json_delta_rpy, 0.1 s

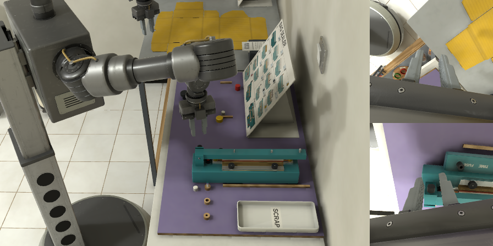R 391 -317 949, -3 -8 -100, 97 -23 -1, 27. L 509 340 985, 0 0 -100, 99 11 0, 28. Base. Camera -142 -1332 1973, 33 68 -65, 88 -47 -6

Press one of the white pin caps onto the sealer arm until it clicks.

{"right": {"position": {"x": -9.9, "y": -11.8, "z": 0.4}, "rotation": {"roll": 0.3, "pitch": -0.3, "yaw": 10.9}}}
